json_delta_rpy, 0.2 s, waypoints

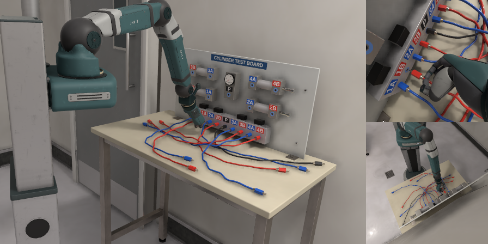R 629 338 895, 26 77 -58, 39 -63 -67, 0, tips 18 36 107, 19 51 109, 6 45 62. Base. Camera -114 -1030 1396, 42 85 -31, 90 -43 5

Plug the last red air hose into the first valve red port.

{"arm": {"position": {"x": 3.7, "y": 3.5, "z": -1.1}, "rotation": {"roll": -0.1, "pitch": -0.5, "yaw": 0.5}, "thumb": {"thumb_x": 2.0, "thumb_y": 19.0, "thumb_z": -12.0}, "index": {"index_x": 4.0, "index_y": -18.0, "index_z": -15.0}, "middle": {"middle_x": 0.0, "middle_y": -0.2, "middle_z": -0.6}}, "base": {"forward": -0.1, "left": 0.0, "turn_left": 0.0}}
